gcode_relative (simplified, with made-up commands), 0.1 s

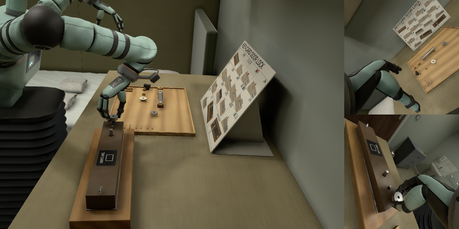R 422 -357 927, -2 0 -100, -88 -47 2, 18, tips 13 22 104, 21 54 106, 5 53 106. L 384 131 1084, 0 0 -100, -100 0 0, 81, tips 13 10 103, 18 -89 104, 3 -90 105. Base. Camera 474 -1218 1327, 13 90 -41, 99 -12 5

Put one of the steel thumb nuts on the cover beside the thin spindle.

T1 G91 G1 X-0.3 Y0.1 Z-0.7 A0.0 B0.0 C0.0 S3.9
